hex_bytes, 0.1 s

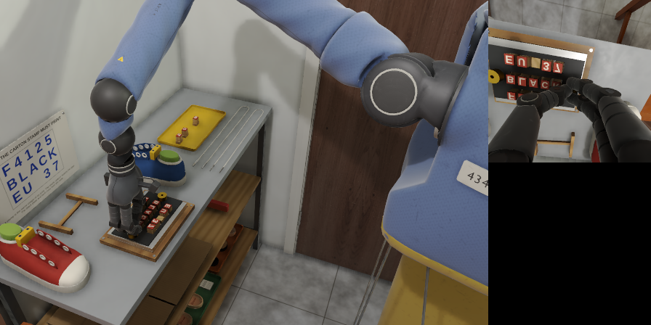R -265 786 769, -1 100 -1, -27 -1 -96, 0, tips 0 -7 176, 15 3 176, -15 4 176. Base. Camera 1670, 1 60 80, 100 -2 0

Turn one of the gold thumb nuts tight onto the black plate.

80F7FF8018167F8A49FFF8007CE82F800832826800837827800800800
